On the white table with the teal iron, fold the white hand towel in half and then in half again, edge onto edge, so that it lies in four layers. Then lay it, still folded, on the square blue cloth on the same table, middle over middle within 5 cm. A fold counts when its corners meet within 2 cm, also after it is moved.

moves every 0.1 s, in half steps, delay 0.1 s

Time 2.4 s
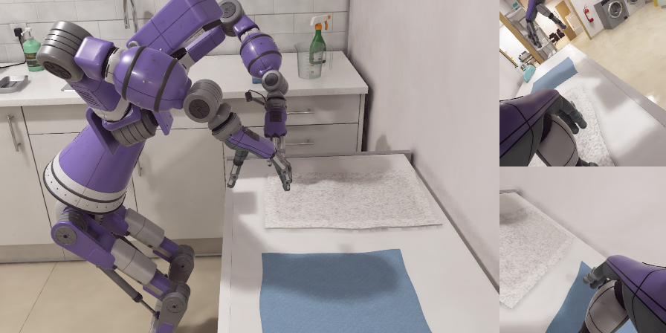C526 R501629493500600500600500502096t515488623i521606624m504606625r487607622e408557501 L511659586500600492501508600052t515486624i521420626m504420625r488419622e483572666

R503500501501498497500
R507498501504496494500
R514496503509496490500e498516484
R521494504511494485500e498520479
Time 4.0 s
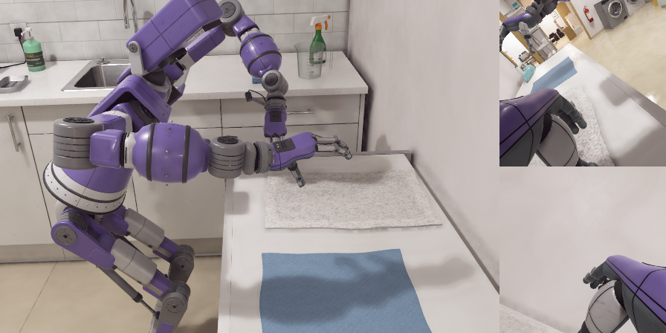C526 R539620492567566533571430498096t515488623i521606624m504606625r487607622e417600474 L511659586500600492501508600052t515486624i521420626m504420625r488419622e483572666

R594520522512510482500
R598528542509506490500
R598530563505502496500
R596530590502496504500e610568524
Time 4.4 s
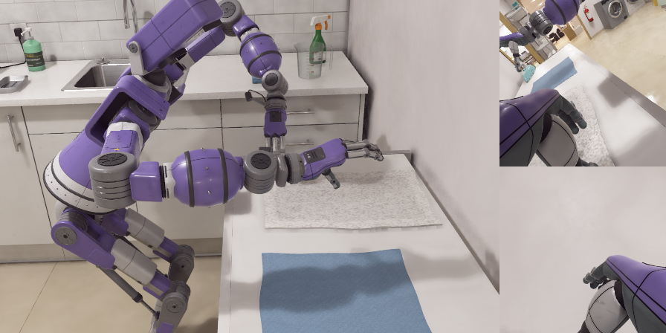C526 R558626500574558535565424489096t515488623i521606624m504606625r487607622e434618473 L511659586500600492501508600052t515486624i521420626m504420625r488419622e483572666

R594526621497488508500e617560536
R587532650492478512500e622550549
R574524666486470512500e620532558
R554518670479466511500e611516564
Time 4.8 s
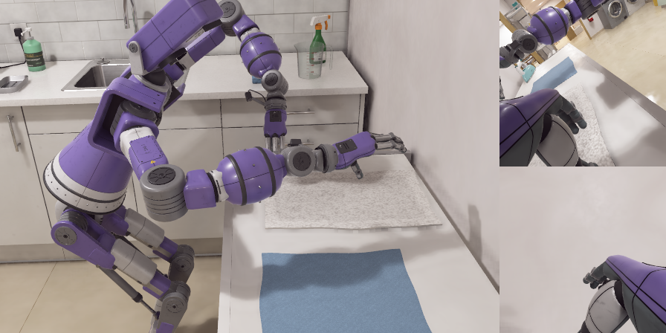C526 R575631529564565541571429502096t515488623i521606624m504606625r487607622e459628482 L511659586500600492501508600052t515486624i521420626m504420625r488419622e483572666

R536516663470462511500
R521516648460460508500
R510518628452458505500e576470562
R502522597450460504500e559462553
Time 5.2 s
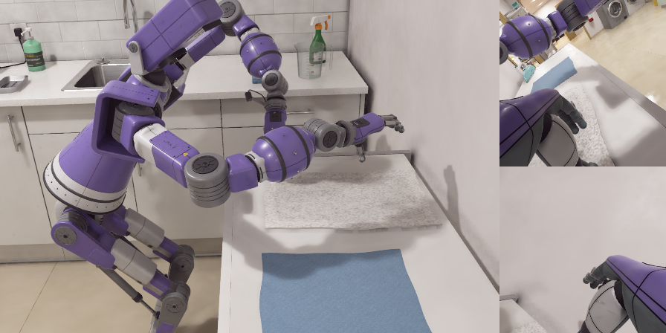C526 R580636560548579538569440540096t515488623i521606624m504606625r487607622e477625495 L511659586500600492501508600052t515486624i521420626m504420625r488419622e483572666

R497520571446462501500e551456550
R494520552444462500500e541452546
R494514533445462497500e532450541
R492510516449464497500e523452534
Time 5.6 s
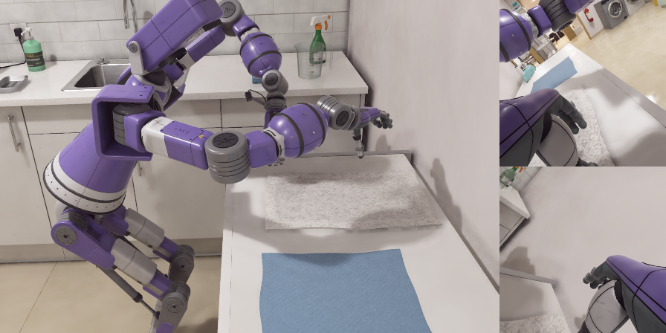C526 R579640571540590517553462576096t515488623i521606624m504606625r487607622e486616505 L511659586500600492501508600052t515486624i521420626m504420625r488419622e483572666

R492504506454466498500e520454533
R492496501458468498500e515452531
R493494499464472498500e513458527
R496492495471476497500
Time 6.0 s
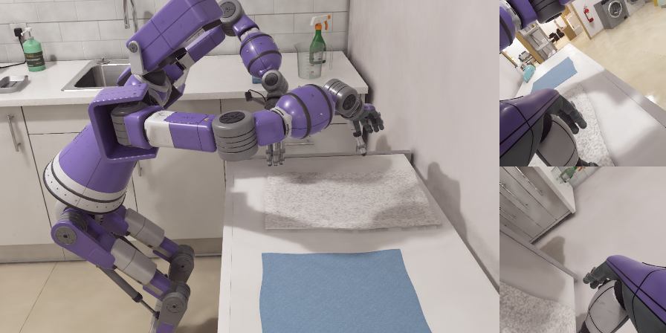C526 R577640571540592498533487593096t515488623i521606624m504606625r487607622e489607511 L511659586500600492501508600052t515486624i521420626m504420625r488419622e483572666

R495492493475480497500e506472519
R496488495480484498500e504474516
R496490495484488498500e503476512
R497496497491490499500e500488506
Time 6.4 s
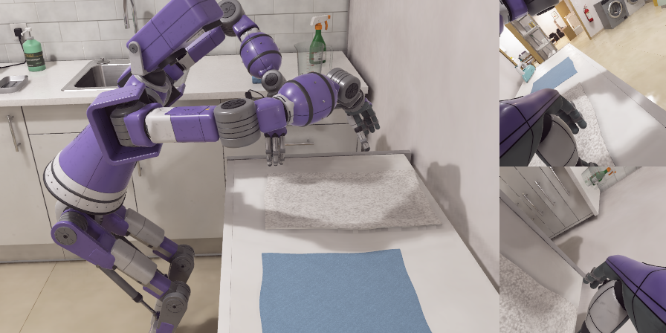C526 R576638569542590489521502598096t515488623i521606624m504606625r487607622e490602514 L511659586500600492501508600052t515486624i521420626m504420625r488419622e483572666

hold
R499500498498498501500
hold
hold
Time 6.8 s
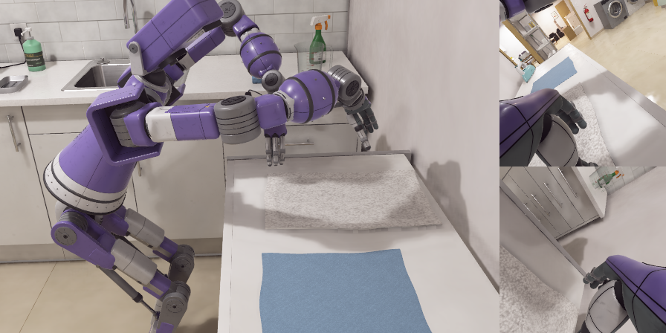C526 R576638569543590489519504598096t515488623i521606624m504606625r487607622e490601515 L511659586500600492501508600052t515486624i521420626m504420625r488419622e483572666

hold
L502518499
L504536500e519530505
L506546500
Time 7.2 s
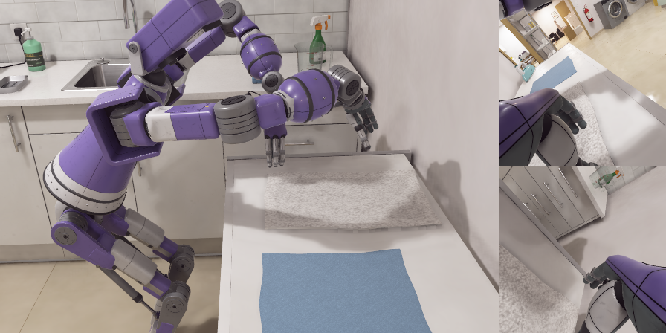C526 R576638569543590489519504598096t515488623i521606624m504606625r487607622e490601515 L511663586499600492501508600052t515486624i521420626m504420625r488419622e485575666

L506544500
L502538499
L502528499
L500524500
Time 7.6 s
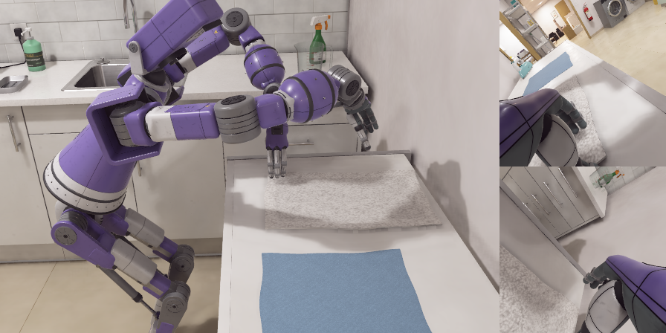C526 R576638569542590489519504598096t515488623i521606624m504606625r487607622e490601515 L512670586499600492501508600052t515486624i521420626m504420625r488419622e488581666

L500522500
L500512500
hold
R502502499
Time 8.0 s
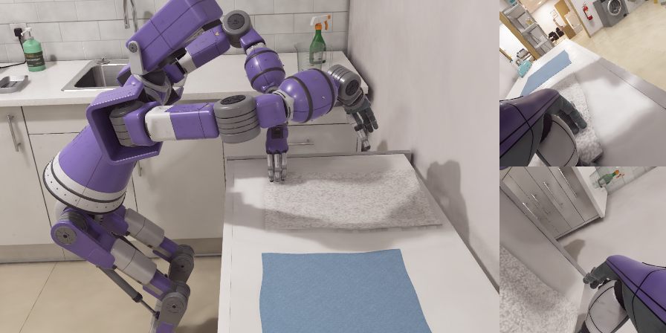C526 R576638569543590489519504598096t515488623i521606624m504606625r487607622e490601515 L512672586500600493501507600052t515487624i521420626m504420625r488419622e489581666

hold
Lt500500501
hold
L501504502t500497501i500503500m500503500r500503500
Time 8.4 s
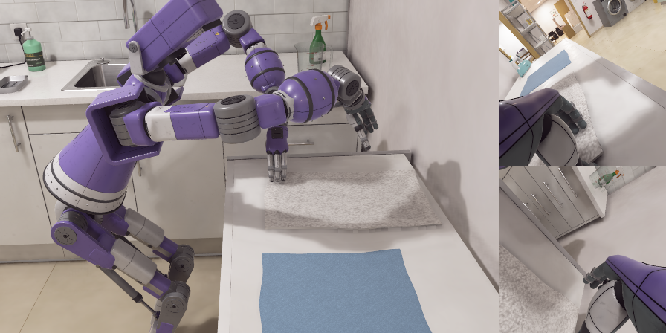C526 R576638569542590489519504598096t515488623i521606624m504606625r487607622e490601515 L512672586500600493501507600052t515487624i521420626m504420625r488419622e488581665

Lt500495500i500505500m500505500r500505500
Li500505500m500505500r500505500
Lt499495500i500506500m500505500r500505500
Li500506500m500505500r500505500
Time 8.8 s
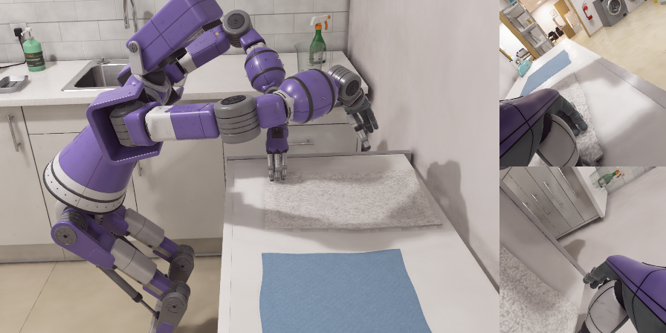C526 R576638569542590489519504598096t515488623i521606624m504606625r487607622e490601515 L512672586500600493501507600045t515485625i521425626m504425625r488424622e488581666

Li500506500m500505500r500505500
L499506498t500494500i500506500m500505500r500505500
Lt500494500i500506500m500505500r500505500
Lt500493500i500506500m500505500r500505500
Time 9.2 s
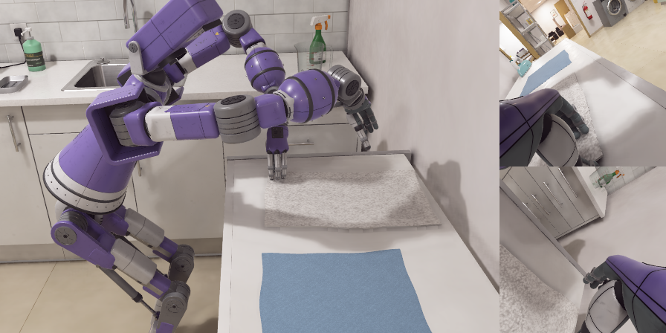C526 R576638569543590489519504598096t515488623i521606624m504606625r487607622e490601515 L512672586500600493501507600037t515484625i521432626m504431625r488430622e488581666

Li500507500m500505500r500505500
Lt500492499i500507499m500506499r500505500
Lt500491499i500507499m500506499r500505500
Li500507499m500505500r500505500
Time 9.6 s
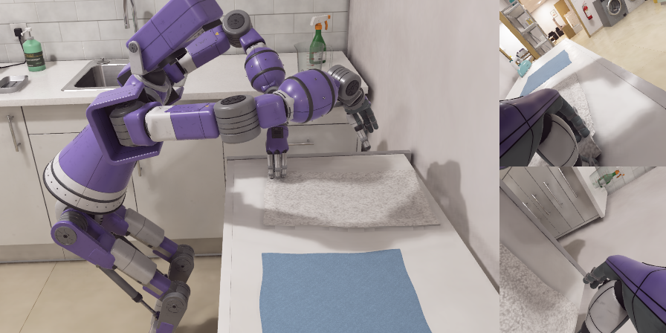C526 R576638569542590489519504598096t515488623i521606624m504606625r487607622e490601515 L512672586500600493501507600026t515479625i521439625m504437625r488436622e488581666

Lt500493499i500505500m500504500r500505500
Lt500493500i500505500m500504500r500505500
Li500505500m500505500r500505500
Lt500493500i500501500m500505500r500505500
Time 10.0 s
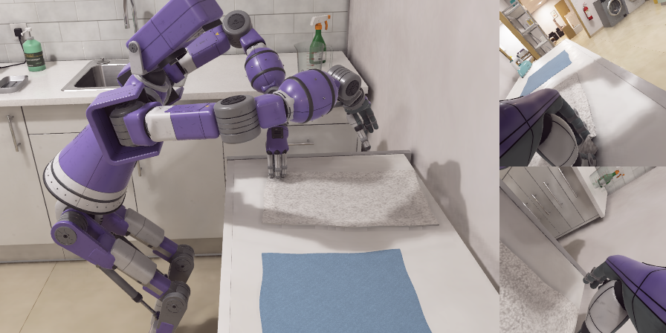C526 R576638569542590489519504598096t515488623i521606624m504606625r487607622e490601515 L512672586500600492501508600017t515475625i521443626m504441625r488443622e489582666

Lt500491500m500505500r500505500
Lt500491499m500506499r500505500
Lt500491499m500506499r500505500
Lt500491499m500506499r500506500
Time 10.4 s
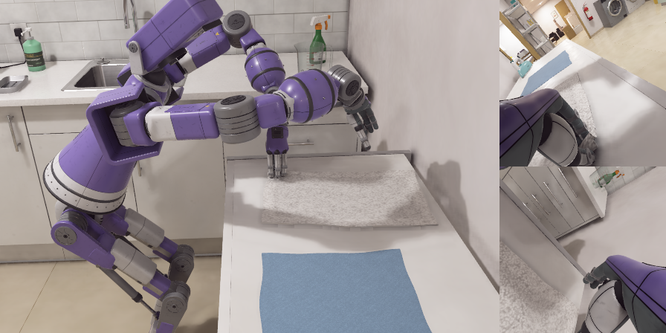C526 R576638569542590489519504598096t515488623i521606624m504606625r487607622e490601515 L512672586500600492501508600008t514468625i521443626m504446626r488449622e489582666

Lm500503500
Lt501492500m500500499
Lt502492498i500505499m500502499r500501499
Lt502486495i500508497m500505498r500501499
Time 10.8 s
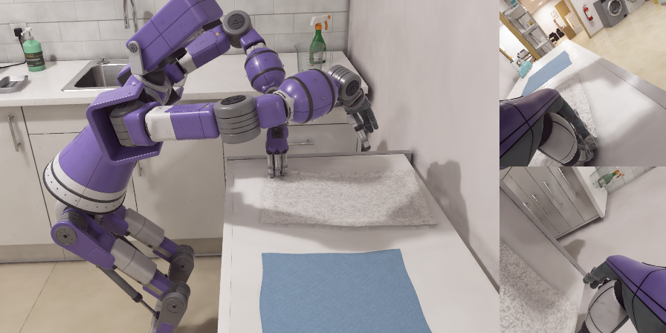C526 R576638569542590489519504598096t515488623i521606624m504606625r487607622e490601515 L512672586500600492501508600004t514464626i521443626m504447625r487452622e489582666

Lt503482493i499512496m501507498
hold
hold
R509512516501498497500t500502501i500498501m500497500r500497500 L490498506m500506498
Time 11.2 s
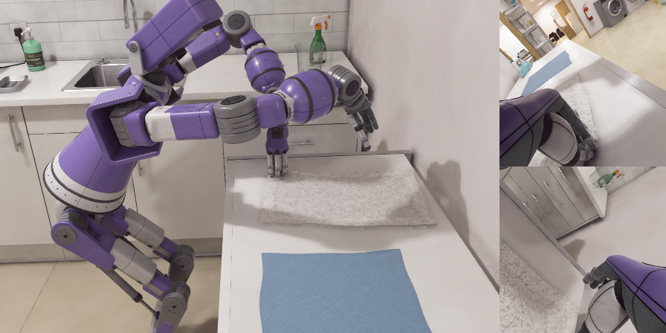C526 R576638569542590489519504598096t515488623i521606624m504606625r487607622e490601515 L513672586500600492501508600002t514465625i521446625m504448625r487452622e489582666

R518526532500494496500t500508501i500492501m500492500r500492500 L476492510
R526538548500490496500t500511501i500489501m500488500r500488500 L465490515
R531542554501486493500t500512500i500487500m500488500r500488500 L457490516
R533548558501486493500t500512500i500489500m500488500r500488500 L449492519
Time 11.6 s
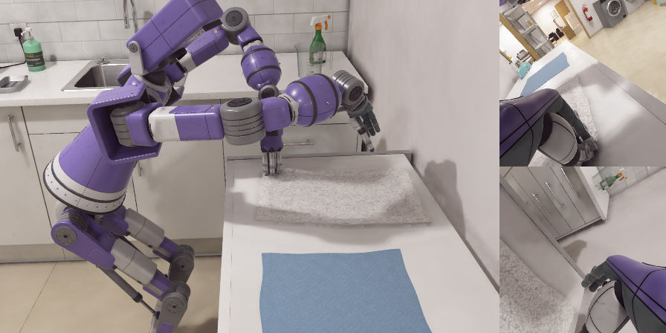C526 R581644577546588492513502599081t515499624i521594625m504595625r488595622e495605522 L506670588500600492501508600002t514465625i521447625m504448626r487452622e486578669

R533550558501486493500t500513500i500488500m500488500r500488500 L445496519
R534548560503486492500t500503500i500495500m500493500r500493500 L445498519
R533546558502488490500t500511500i500495500m500498500r500495500 L448498520
R526538547501490493500t500502500i500498500m500498500 L457498516
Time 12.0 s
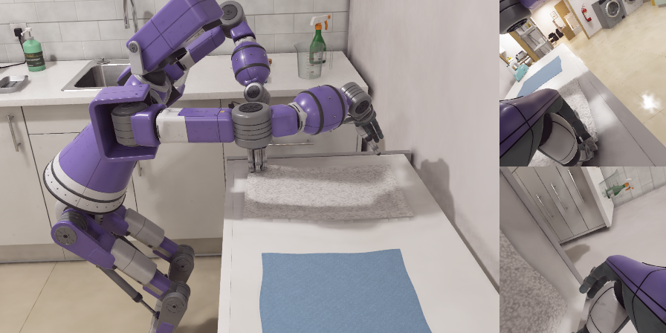C526 R588654589551586498503500600061t515509624i521584625m504585625r488584622e499613536 L495669592500600492501508600002t514465625i521447625m504448626r487452622e482574672

R519530535500492496500t500504500i500496500m500496500r500497500 L468500511
R511516517t500509500i500494500 L483500505
R505506507t501522497i500487499m500493499r500498500
R502498499499500498500t500502500i500498500m500499500
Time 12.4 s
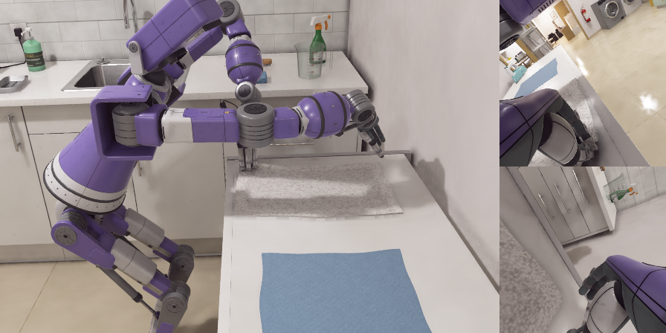C526 R591658594552585500500500600043t515520624i521577625m504580625r488582622e500616544 L491669594500600492501508600002t514465625i521447625m504449626r487452621e480573673

Rt500493500i500504500
hold
R500500500
Ri500501500
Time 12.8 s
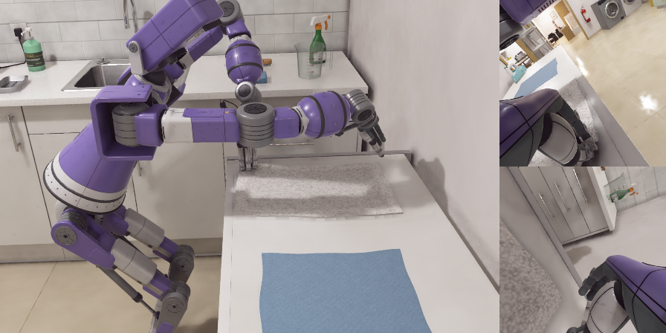C526 R591658594553585500499501600051t515514624i521580625m504580625r488581622e500616544 L491669593500600492501508600002t514465625i521447625m504449626r487452621e480573673

R499514507
R495530515500498500500
R494544522500496500500
R494548522500494500500
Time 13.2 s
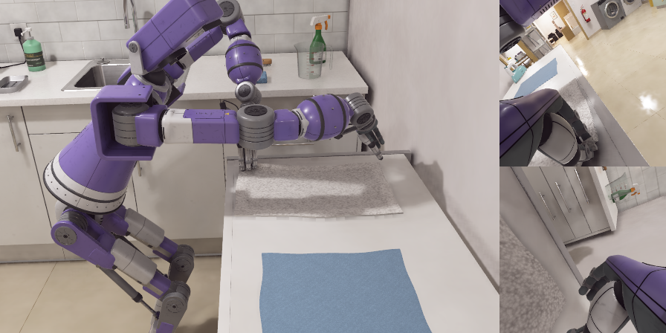C526 R590663597553585501498500600052t515514624i521580625m504580625r488581622e500619545 L491669593500600492501508600002t514465625i521447625m504449626r487452621e481573673

R496542517
R498532510
R500524504
R500522500
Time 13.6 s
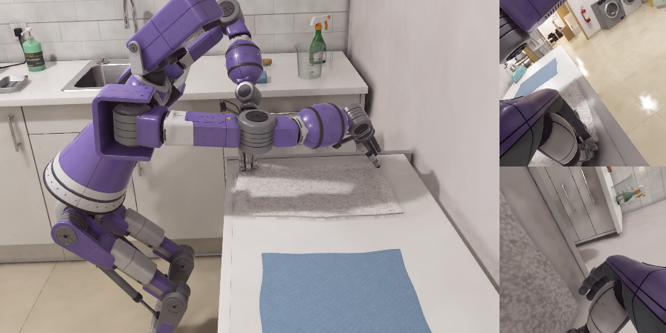C526 R590670599553585502496500600052t515514624i521580625m504580625r488581622e500623548 L491669593500600492501508600002t514465625i521447625m504449626r487452621e481573673

R500516500
hold
hold
hold
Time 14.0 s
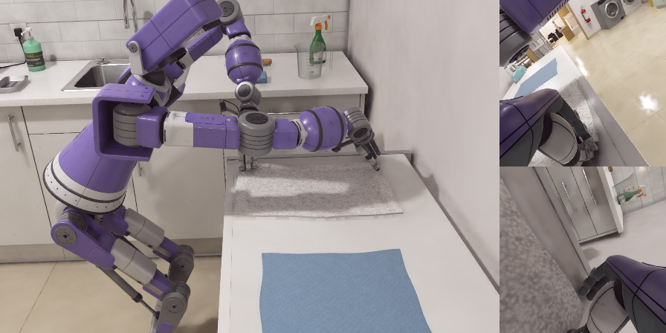C526 R590672599553585502496500600051t515513624i520580625m504580625r488581622e500624548 L491669593500600492501508600002t514465625i521447625m504449626r487452621e481573673

Rt500503500i501498500m500497500r500497500
Rt500505500i501495500m500495500r500495500
Rm500495500r500495500
Rt500505500m500495500r500495500
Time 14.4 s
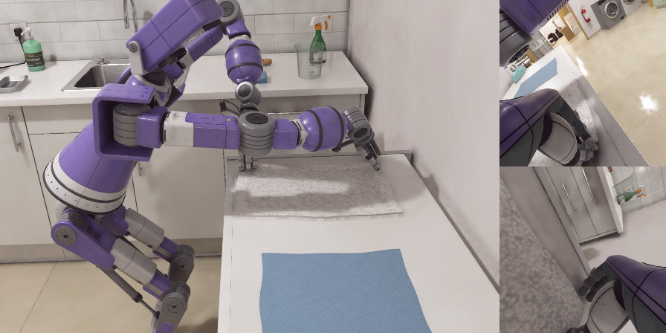C526 R590672600553585502496500600045t515517624i521578625m504576625r488577622e500624548 L491669593500600492501508600002t514465625i521447625m504449626r487452621e481573673

Rt500504500i500495500m500495500r500495500
Rt500504500i500495500m500495500r500495500
Rt500504500m500495500r500495500
Rt500504500i500495500m500495500r500495500
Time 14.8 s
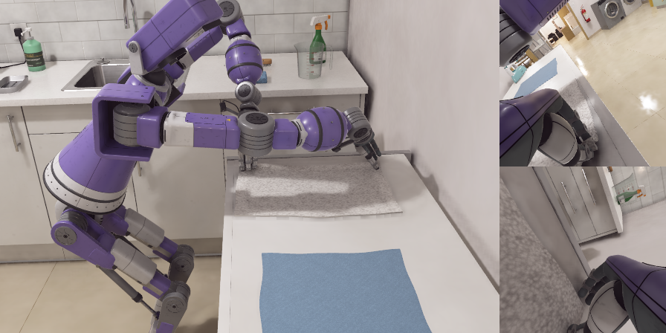C526 R590672600553585502496500600037t515521624i520575625m504570625r488571622e500624548 L491669593500600492501508600002t514465625i521447625m504449626r487452621e481573673

Rt500504500i501495500m500495500r500495500
Rt500504500i501495500m500495500r500495500
Rt500504500i501494500m500495500r500495500
Rt500504500i500494500m500495500r500495500
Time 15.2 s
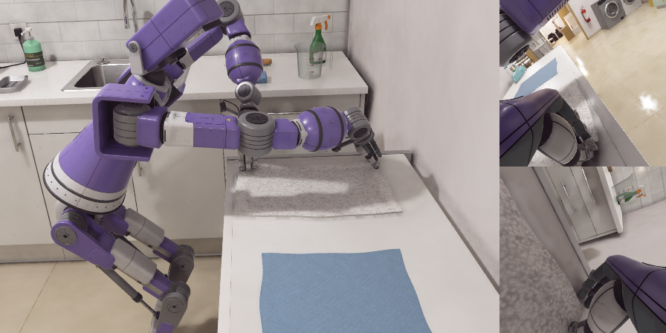C526 R590672600553585502496500600029t515525624i521572626m504564625r488565622e500624548 L491669593500600492501508600002t514465625i521447625m504449626r487452621e481573673

Rt500505500i500494500m500495500r500495500
Rt500505500i500493500m500495500r500495500
Rt500505500i500492499m500495500r500495500
Rt500505500i501491499m500495500r500495500
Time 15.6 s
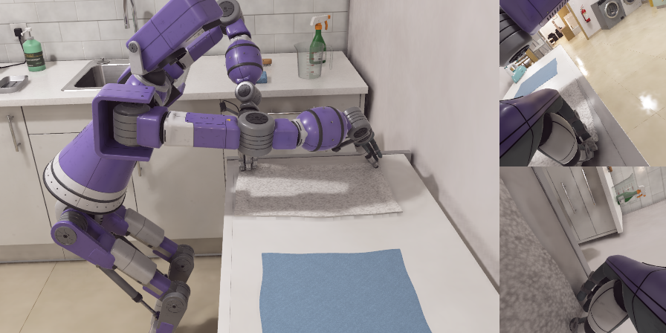C526 R590672600553585502496500600018t515530625i520567626m504558625r488559622e500624548 L491669593500600492501508600002t514465625i521447625m504449626r487452621e481573673

Rt500505500i501492499m500495500r500495500
Rt500505500m500495500r500494500
Rt500505500i500493500m500495500r500494500
Rt500505500i500494500m500495500r500494500
